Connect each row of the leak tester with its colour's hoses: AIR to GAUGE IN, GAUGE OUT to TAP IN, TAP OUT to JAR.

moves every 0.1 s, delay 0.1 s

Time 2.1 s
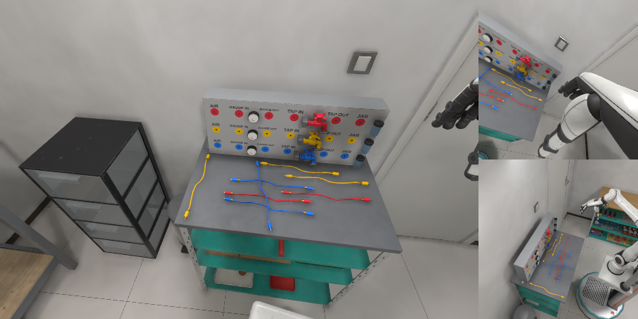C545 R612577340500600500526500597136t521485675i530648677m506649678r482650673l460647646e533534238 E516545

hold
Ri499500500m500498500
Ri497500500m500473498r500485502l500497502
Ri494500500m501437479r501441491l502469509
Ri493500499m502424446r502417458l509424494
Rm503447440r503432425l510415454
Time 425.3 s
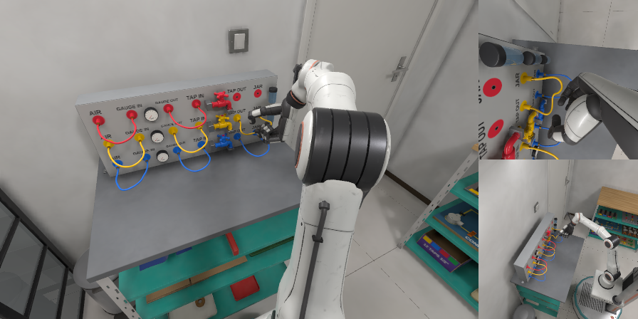C539 R509607434410539521542590513011t524544655i525590657m509562606r486557594l470556585e531544310 E477538

R492480513t500497500i500496500m500500499r499500500l501500500
R489487520t500499501i500497501m500500501r500500501l500500501
R486498525t500500502
R486504526t501509497i502491496m500500499r500500498l500500498
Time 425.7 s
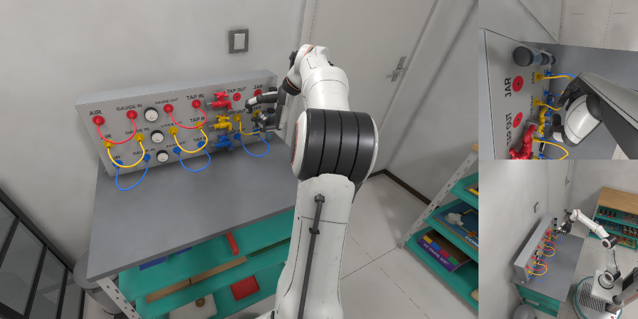C539 R504601442410540520543590513009t524544655i525588656m509562605r486557594l470556585e530548317 E477538

R488511521t500502500i500499500m500500501r500500501l501500500
R490514515t500499501r500500501l500500501
R494512508
R498507503
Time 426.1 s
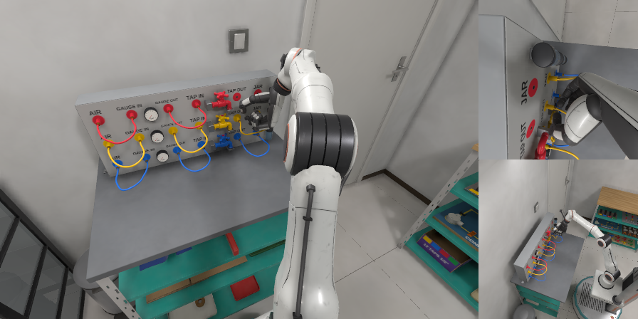C539 R500607449410539520542590513006t525546655i525586656m509562606r486557594l469556585e530553324 E477538

R499503500
hold
hold
Ri500501501
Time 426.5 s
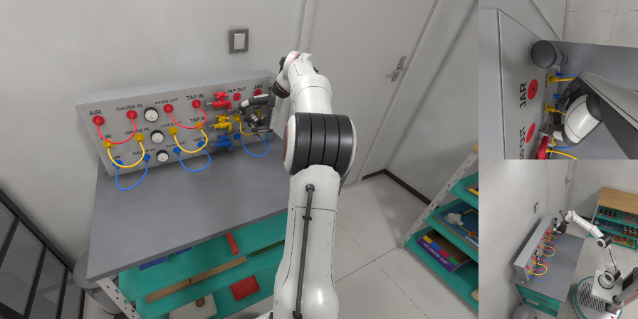C539 R500608449410539520542590513007t525546655i525587657m509562606r486557594l469556585e529553324 E477538

hold
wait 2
R499507500
R497514502t500503500i500497500
R494513501t500505498i500495498m500500499r500500499l501500499
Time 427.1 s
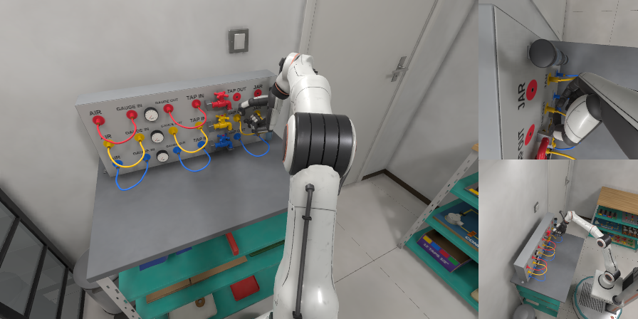C539 R499611450410539520542590513006t525547655i525586657m509562606r486557594l469556585e529553325 E477538

R492506500t500502500i500498500m500501500r500500499l501500500
R492502499t500505498i501494497m500500499r500500498l501500499
R494502499t501510496i502489495m500500496r500500496l500500496
Rt500499501i500501501m500500501r500500501l500499500
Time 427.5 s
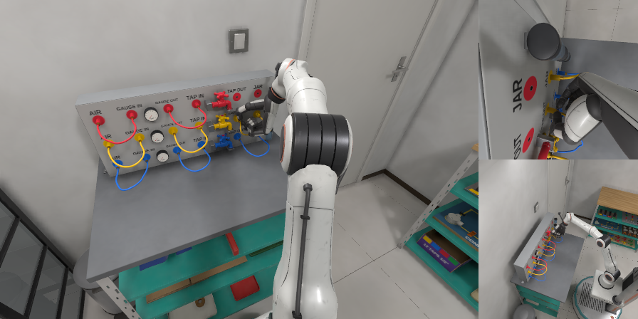C539 R496613450410539521542590513000t525552653i526580654m509562603r486557592l470556583e528553324 E477538

Rl500500502
R499500499500500501500t500501500i500500501m500500502r500500502l500500502
Rt500503499i500496499m500500498r500501498l500501499
Rt500504498i501494498m500500496r500501497l501501497
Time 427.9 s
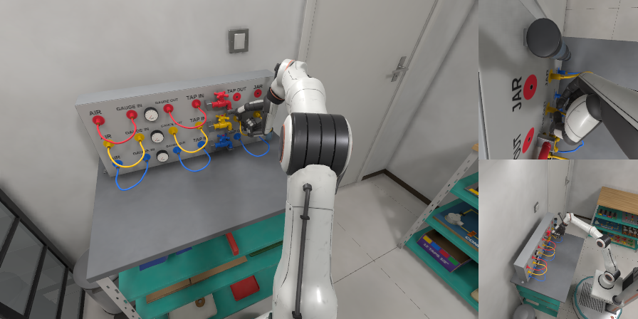C539 R496614450410539521542590513000t525551654i526580656m509562604r486557593l469556584e528553324 E477538

Rt500500501i500497501m500500501r500500501l501500501
Rt500503499i500497499l500499501
Rt501514494i502488493m500500499r500500499l500500499
Rt503524487i504479486m500500495r500500496l501500496
Rt504528485i505476484r500500496l501501496
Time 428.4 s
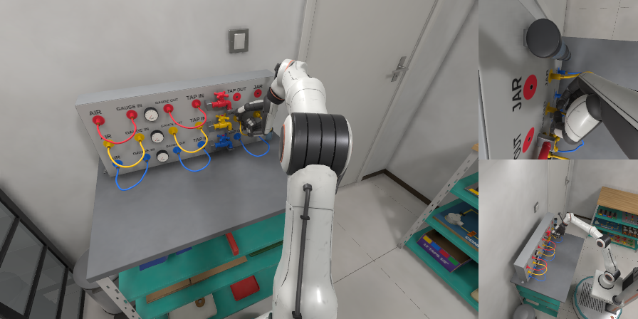C539 R496614450410539521542590513000t524552655i526579657m509562602r486557591l470556582e528553324 E477538

Rm500500495r500500496l501501496
Ri505475483m500500496r500500496l501501497
R498500500t504528484i505474483m500500496r500501496l501501497
R497500501m500500496r499501496l500501497
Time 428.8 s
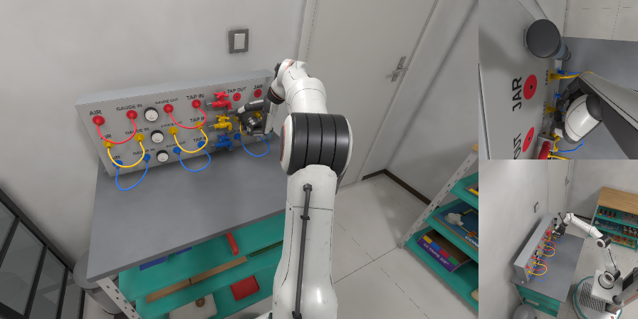C539 R496613450410539521542590513000t524553655i526579657m509562596r486557586l470557577e528553324 E477538

R495499503m500500496r499501496l500501497
R494499506m500500496r499501496l500501497
R493499507m500501497r500501497l500501497
R493500507
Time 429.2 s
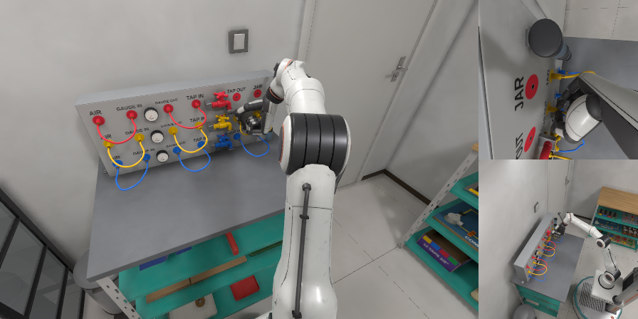C539 R495613452410539521542590512000t522554655i526580657m510562591r486558581l469559573e528553326 E477538

R493500508i506473482m500502498r500502498l500501499
hold
hold
R496501501r499501500
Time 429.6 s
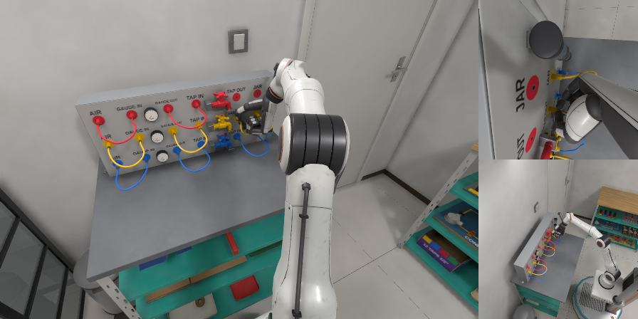C539 R495613452410539522542590512000t521554655i526580657m510564589r486560580l469560572e528554326 E477538

R499501497t506520489i505479487m500499503r500500502l501499502
R499501496t503505496i501494495m499499508r500498509l501498504
Rt502495500i500505499m499497510r500498507l501497510
Rt501494500i499507500m499499512r500498510l501497508
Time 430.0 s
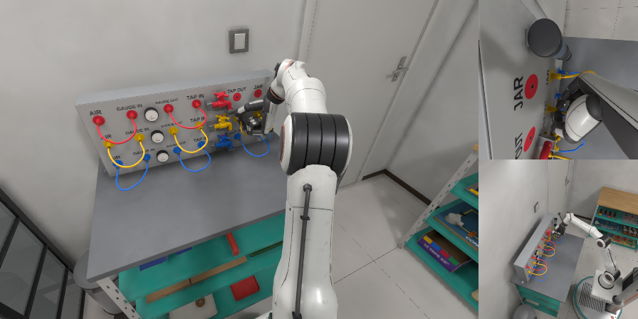C539 R495613450410539521542590513000t524553654i526580656m509562596r486558587l470557578e528553324 E477538

Rt501494501i499508501m500500508r500499507
R500499499r500499504l500500503
R501498499t500499500m500501502r500500502l500500502
R506496498
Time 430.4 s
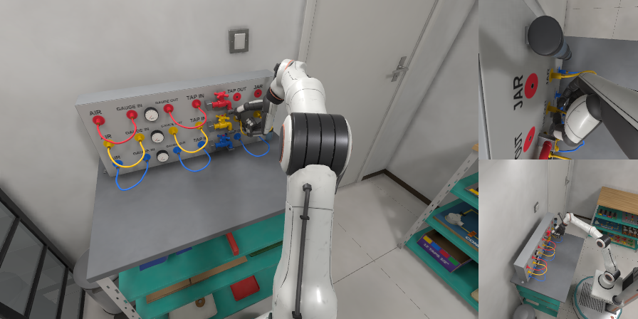C539 R495614450410539521542590513006t524547655i525588657m509562604r486557593l469556584e528553324 E477538

R511492497t500501500m500500501
R512488497i500499500
R509486497
R507481496i500498500
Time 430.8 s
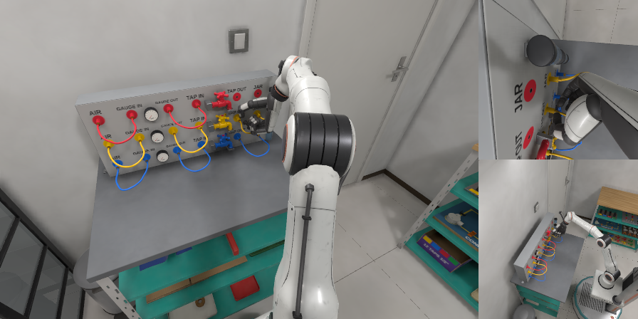C539 R500609450410539521542590513005t524548655i525587657m509562605r486557594l470556584e529553324 E477538

R506476493
R507474489
R508476484
R512480475
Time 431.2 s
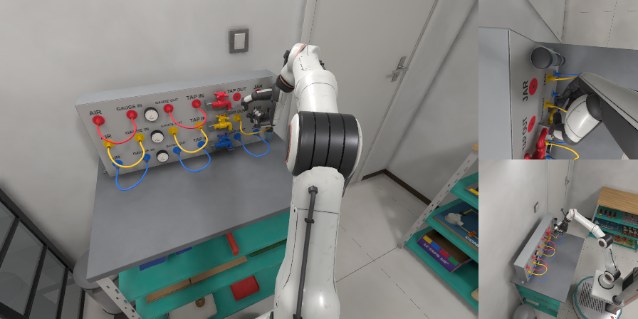C539 R503599446410539521542590513005t524548655i525586657m509562605r486557594l470556584e530550320 E477538

R514484470
R509490479
hold
hold
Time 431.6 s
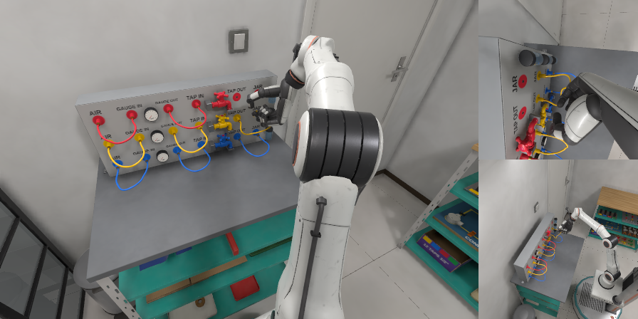C539 R507595438410538521541590513005t524548655i525586657m509562605r486557594l470556584e530545313 E477538

hold
R502494492505489494500t500497500i500502500
R504487485510477488500t500496500i500503500
R504482481512469485500
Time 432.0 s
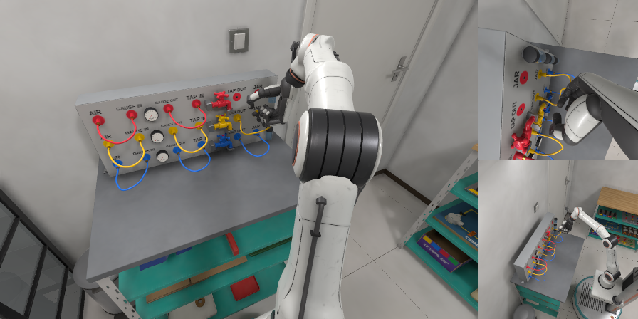C539 R508593434411545509546585527008t524546655i525588657m509562605r486557594l470556584e530545312 E477538

R504481479513466483500
R503479478514464483500
R503478477514463483500
R503478477514463482500
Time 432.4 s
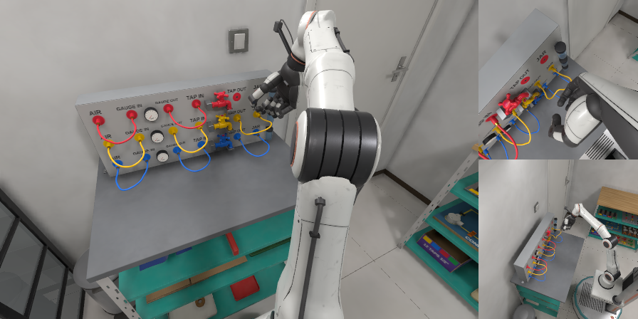C539 R510586423430568477540563567010t524544655i525589657m509562605r486557594l470556584e529545312 E477538

R503477477513463483500
R502476477512462483500
R503476478512462482500
R502474477511462482500
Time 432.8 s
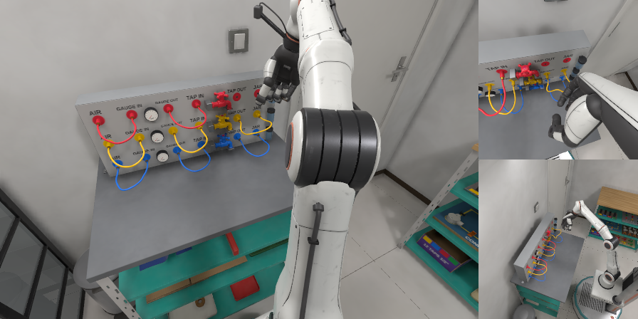C539 R514577413469588464508540591010t524544655i525589657m509562605r486557594l470556584e526543308 E477538

R503474477510463482500
R503474478510463482500
R504474478510463482500
R504473478509462481500
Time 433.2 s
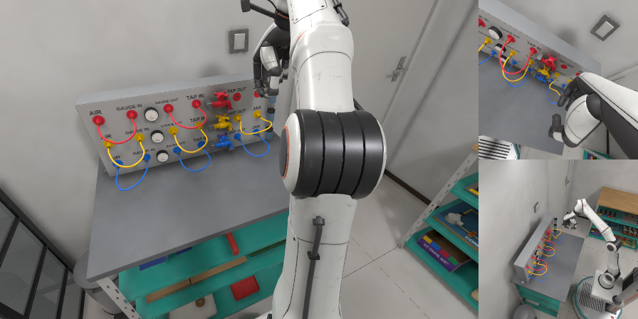C539 R518566405513596474465529589010t524544655i525589657m509562605r486557594l470556584e523540300 E477538

R505473478508463481500
R505472478508462481500
R506471478507462481500
R507471478507462481500
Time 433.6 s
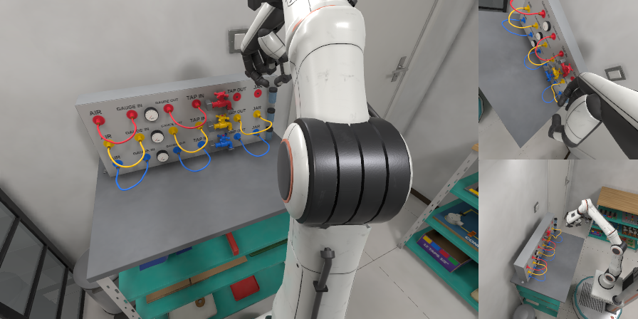C539 R522554398547588505429534562010t524544655i525589657m509562605r486557594l470556584e522537289 E477538

R506472479507463481500
R508471479507464480500
R508472480506465480500
R507475482505468482500
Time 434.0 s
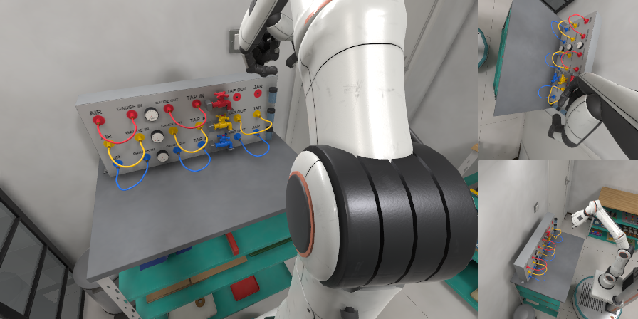C539 R525541391557569544418552524010t524544655i525589657m509562605r486557594l470556584e522535275 E477538

R506479485505472485500
R506483488504478488500
R505487492503484490500
R502493496501491494500
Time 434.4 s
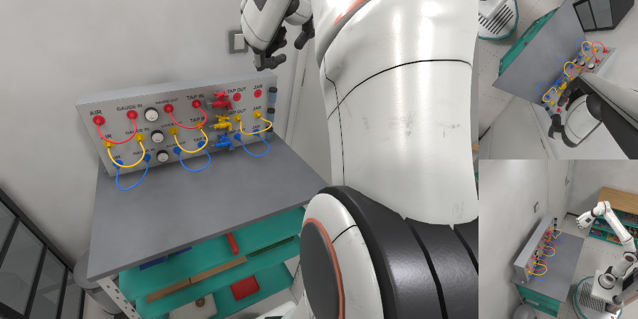C539 R527532387549554569426567500010t524544655i525589657m509562605r486557594l470556584e523535265 E477538

R501498499
hold
hold
hold
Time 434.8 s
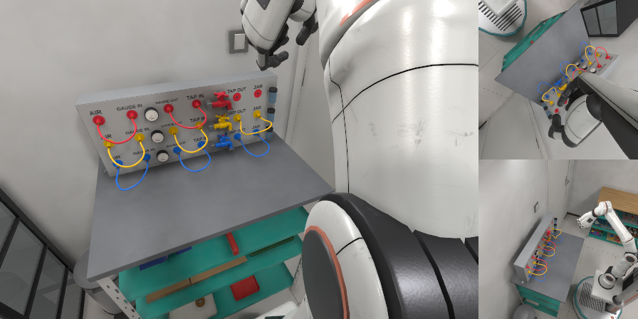C539 R527531387548553569427568498010t524544655i525589657m509562605r486557594l470556584e523535265 E477538

hold
hold
R500501501
hold
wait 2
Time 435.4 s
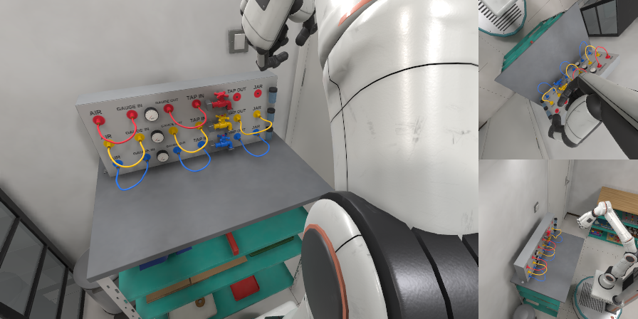C539 R527532388548554569427568498010t524544655i525589657m509562605r486557594l470556584e523535266 E477538

hold
B500496500
B500488500
B500479500
B499470500
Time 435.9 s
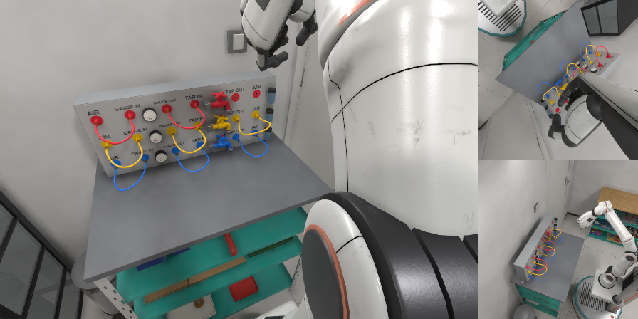C539 R527532388549553569427568499010t524544655i525589657m509562605r486557594l470556584e523535266 E477538

B499462501
B499455501
B499449500
B498443500
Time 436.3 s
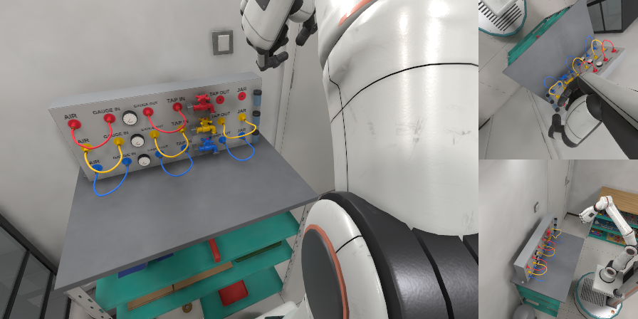C539 R527532388549553569427568498010t524544655i525589657m509562605r486557594l470556584e523535266 E477538

B498438501
B499435501
B499431501
B498431501
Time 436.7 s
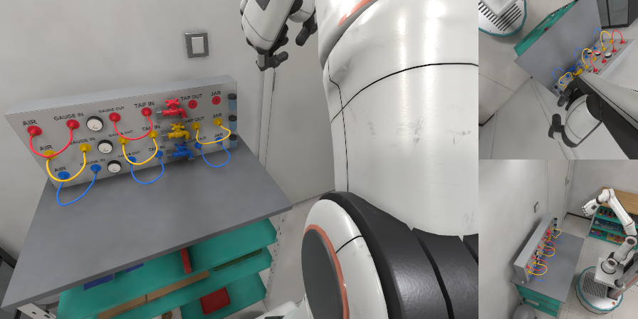C539 R527532388548553569427568498010t524544655i525589657m509562605r486557594l470556584e523535266 E477538

B498430501
B498431501
B499433500
B499435500
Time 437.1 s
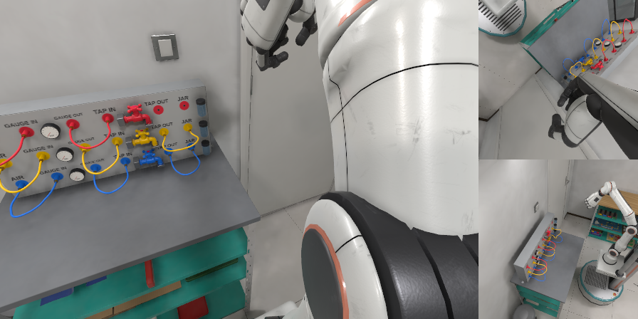C539 R527532388548554569427568498010t524544655i525589657m509562605r486557594l470556584e523535266 E477538

B499439501
B498445501
B499450501
B499457500
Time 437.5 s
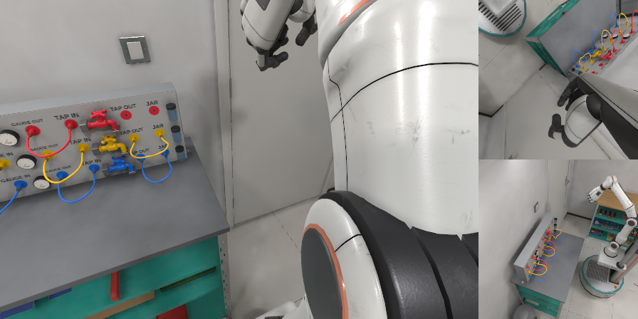C539 R527532388548554569427568498010t524544655i525589657m509562605r486557594l470556584e522535266 E477538

B499466500
B499473500
B500481500
B500490500
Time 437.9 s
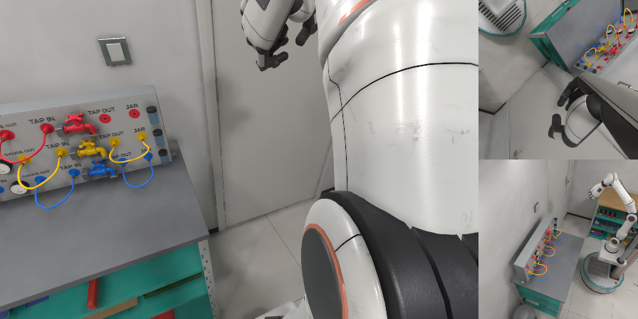C539 R527532388548554569427568498010t524544655i525589657m509562605r486557594l470556584e522535266 E477538

B500496502
B501496506
R500499499 B503490513
B506484520
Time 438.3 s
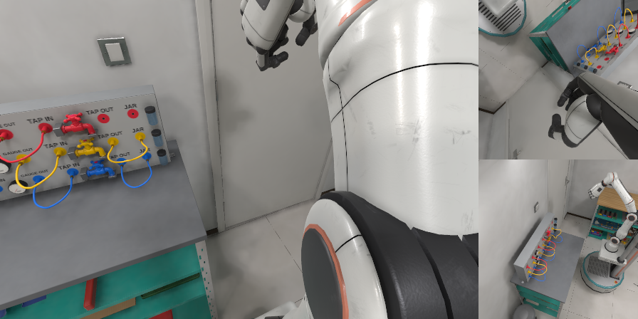C539 R527531387548553569427568498010t524544655i525589657m509562605r486557594l470556584e523535266 E477538

B508478526
B509474532
B511469539
B513464545
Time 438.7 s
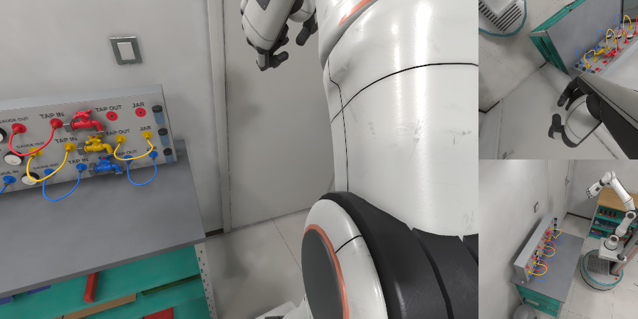C539 R527531388548553569427568498010t524544655i525589657m509562605r486557594l470556584e523535266 E477538

B515460551
B516456557
B518452562
B520448565
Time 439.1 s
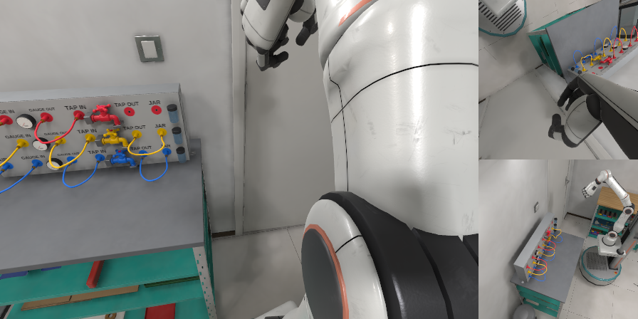C539 R527531387548553569427568498010t524544655i525589657m509562605r486557594l470556584e523535266 E477538

B521445569
B523442574
B524440578
B525439579
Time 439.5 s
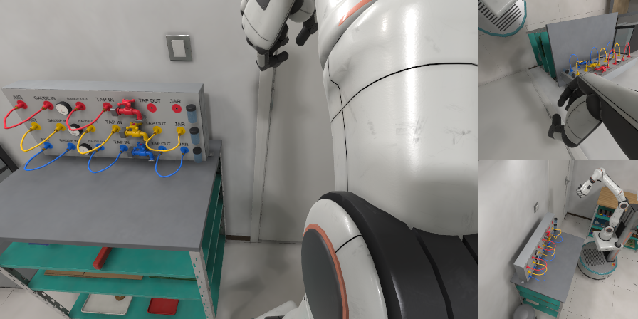C539 R527532387548553569427568498010t524544655i525589657m509562605r486557594l470556584e523535266 E477538

B525437581
B526435583
B527434585
B527434585
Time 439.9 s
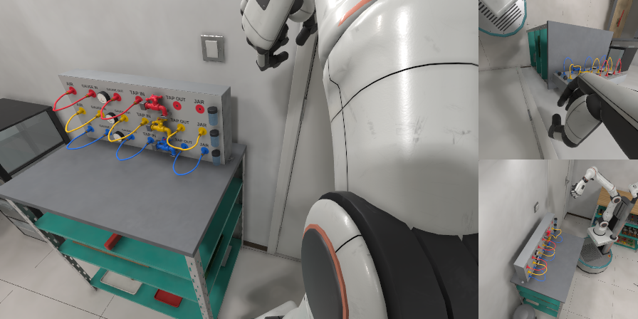C539 R527531387548553569427568498010t524544655i525589657m509562605r486557594l470556584e523535266 E477538

B526435584
B526434585
B526435583
B526436582
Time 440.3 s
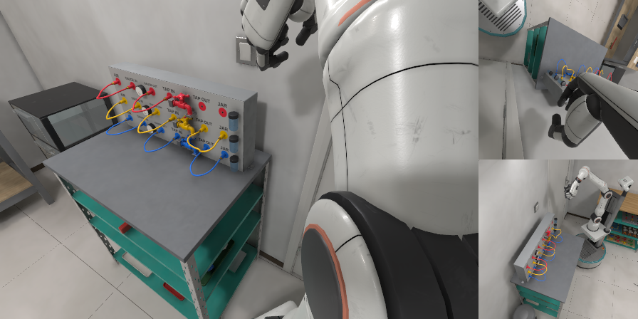C539 R527531387548553569427568498010t524544655i525589657m509562605r486557594l470556584e523535266 E477538

B525439579
B523441576
B522444572
B521447568
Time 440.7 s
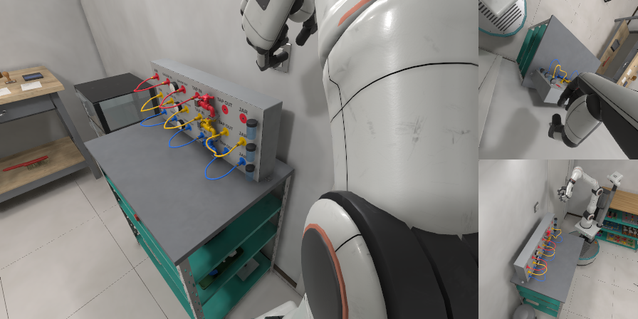C539 R527532387548554569427568498010t524544655i525589657m509562605r486557594l470556584e522535266 E477538

B520450564
B517453559
B516457555
B514461550
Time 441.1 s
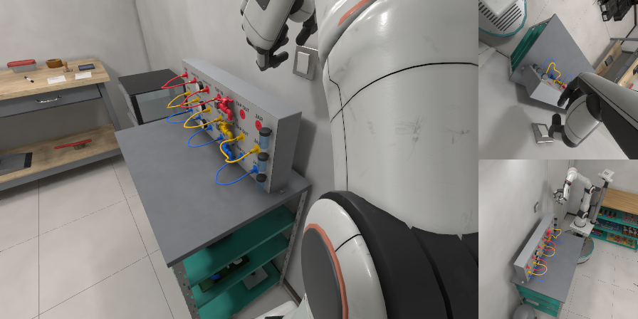C539 R527532387548554569427568498010t524544655i525589657m509562605r486557594l470556584e523535266 E477538

B513465544
B510471537
B508476531
B506481524
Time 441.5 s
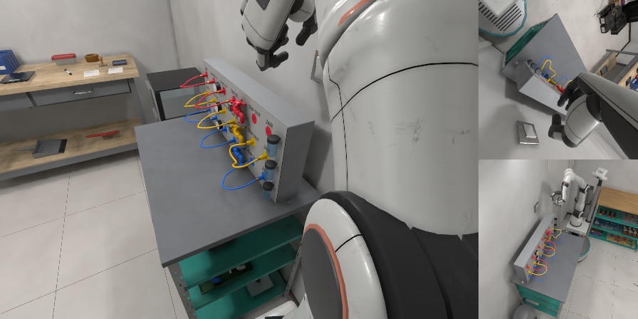C539 R527532387548554569427568498010t524544655i525589657m509562605r486557594l470556584e523535266 E477538

B505485518
B503491511
hold
hold
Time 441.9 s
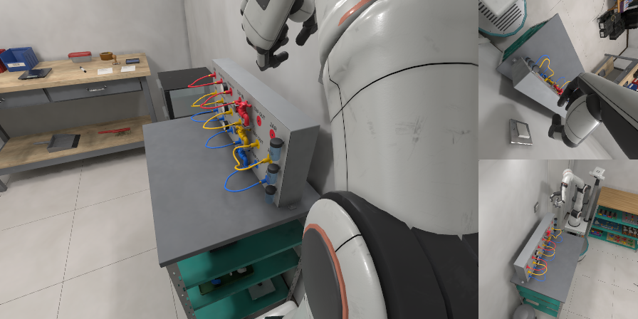C539 R527532387548554569427568498010t524544655i525589657m509562605r486557594l470556584e523535265 E477538

hold
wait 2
Rt505502501i499505502m500500502
Rt535520501i498525511m499503524r500499507l501500502
Rt559543491i501574506m497538563r497513549l499501523
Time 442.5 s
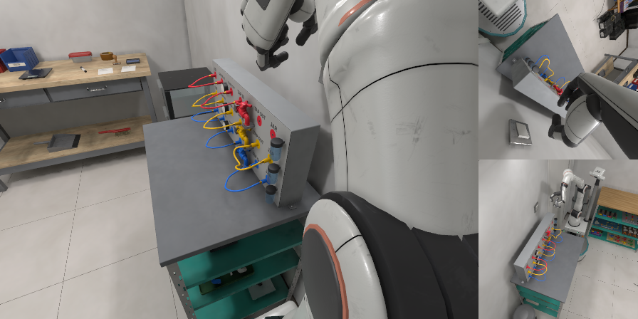C539 R527532387548553569427568498010t529545656i525593659m509561608r486557594l470556585e523535266 E477538

Rt559565472i509596485m496612561r492573576l490531557
Rt528573456i511571476m499639517r489636540l473591550
Rt498561456i511531481m501610471r492622497l472608512
Rt486535475i506513488r499564474l484575483
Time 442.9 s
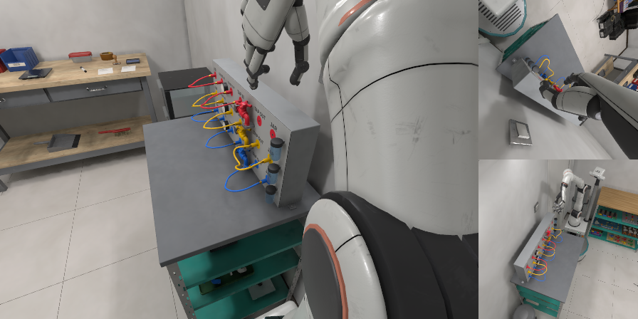C539 R527532387548554569427568498047t597623622i533692648m505690668r476664667l451619649e523535266 E477538

Rt487515490i504509492l497532479
Rt492505499i501507493r500511489l501512489
R508502503t495501501m500501499r499509491
R520506507t497500501
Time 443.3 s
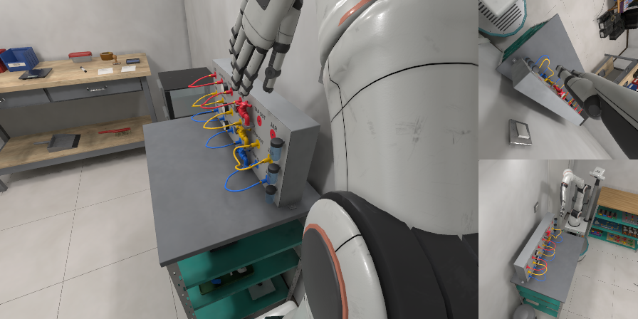C539 R528532388548554569427568498041t581647605i538703638m506717645r475702642l443673623e523535266 E477538

R533511513500501500500t495501501
R542513516t492503500
R546515517500501499500t497502500
R546515516500501499500t503499500
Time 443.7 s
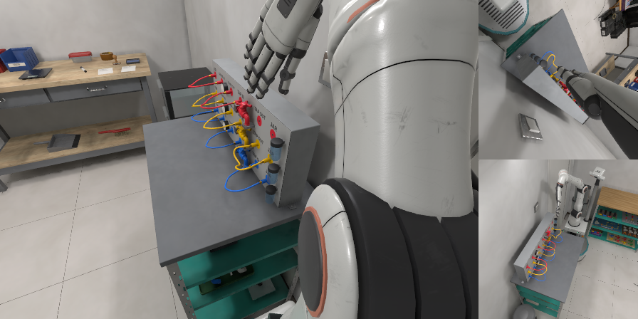C539 R543537393549554569427568499040t575649606i538704637m506718645r475706639l443674621e522535269 E477538

R541514514
R534512511
R526509508
R518506505
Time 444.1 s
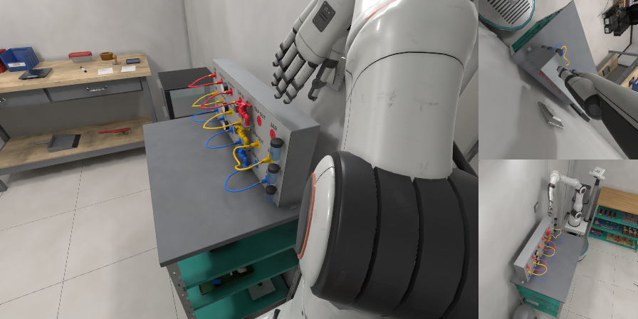C539 R559543399549554568427568499042t579648606i538704637m506718645r475706639l443674621e523535274 E477538

R512504503
hold
R501500500500501500500
hold
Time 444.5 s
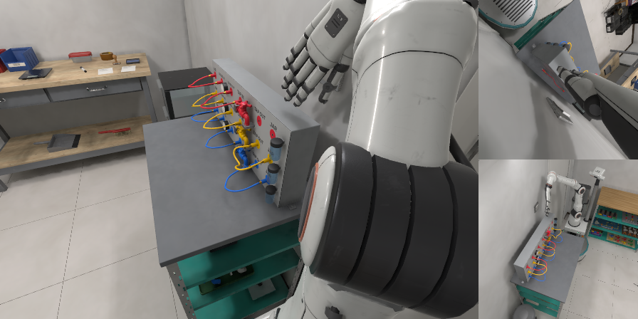C539 R564544401549554568427568500042t579647606i538704637m506718645r475706639l443674621e524535276 E477538

hold
hold
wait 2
R500497500
R500491500e500491499
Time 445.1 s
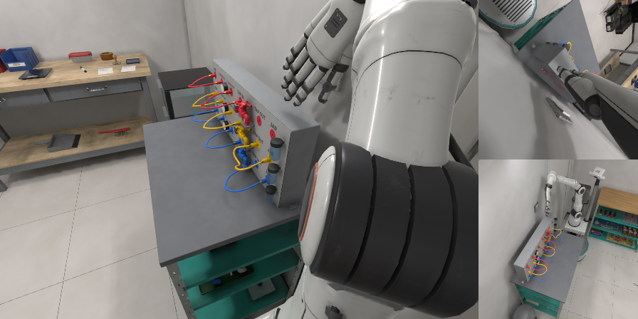C539 R564544401550554568427568500042t579647606i538704637m506718645r475706639l443674621e524535276 E477538

R500483500e499482498
R500476499e500477499
R500473499500500500500e501478502
R500474500e501479502
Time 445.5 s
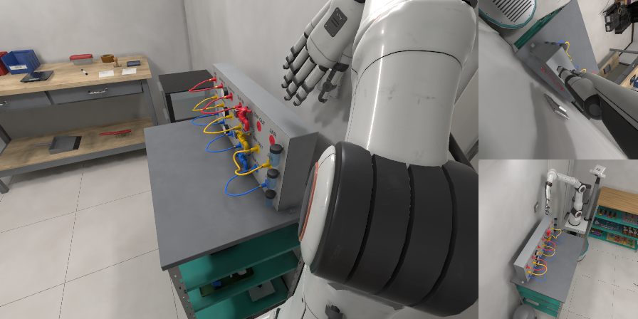C539 R564543401550554568427568500042t579647606i538704637m506718645r475706639l443674621e524534276 E477538

R500476500e500479501
R500482500e499479498
R500490499e498483495
hold
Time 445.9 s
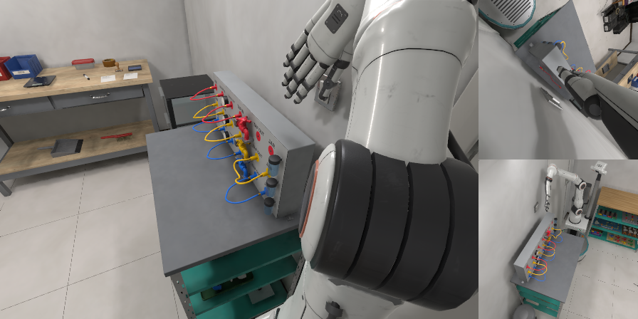C539 R564544401550554568427568500042t579647606i538704637m506718645r475706639l443674621e524534276 E477538

hold
hold
hold
hold
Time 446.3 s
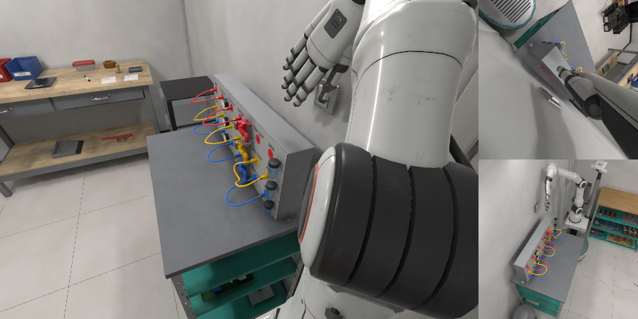C539 R564544401550553568427568500042t579647606i538704637m506718645r475706639l443674621e524535275 E477538

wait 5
R500498500
R500491500e500492500
R500482500e500483499
R500475499e500478500
